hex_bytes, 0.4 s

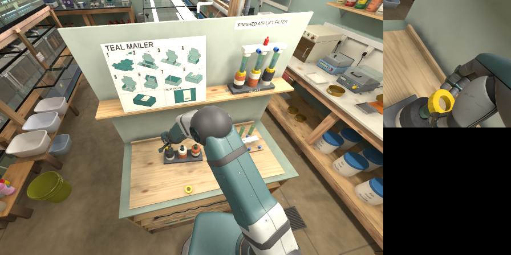R -145 761 510, 0 100 0, -53 0 85, 37, tips 16 21 124, 21 73 125, 4 74 125. Base. Head 14 49. Camera 1808, 0 76 65, 100 0 0

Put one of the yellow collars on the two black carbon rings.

8087FC844800800800C54800800800800800800800800800800800800800800
